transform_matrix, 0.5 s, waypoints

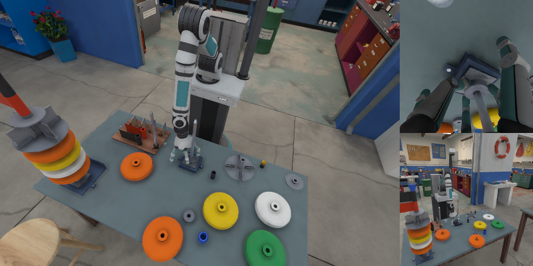R 442 44 43, 8 21 -97, 37 90 22, 53, tips 0 1 142, 89 -29 145, 33 44 146, -29 39 146, -89 -29 145. Base. Camera 1009 274 913, -65 -19 -74, -37 93 8
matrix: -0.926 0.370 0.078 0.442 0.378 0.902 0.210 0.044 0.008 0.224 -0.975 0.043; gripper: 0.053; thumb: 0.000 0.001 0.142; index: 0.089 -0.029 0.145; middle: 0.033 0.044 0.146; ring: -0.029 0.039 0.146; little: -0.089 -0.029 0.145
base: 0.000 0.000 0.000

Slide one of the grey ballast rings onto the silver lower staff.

matrix: -0.926 0.370 0.078 0.441 0.379 0.905 0.194 0.044 0.001 0.209 -0.978 0.038; gripper: 0.039; thumb: 0.003 0.002 0.142; index: 0.090 -0.029 0.145; middle: 0.009 0.034 0.141; ring: -0.009 0.032 0.141
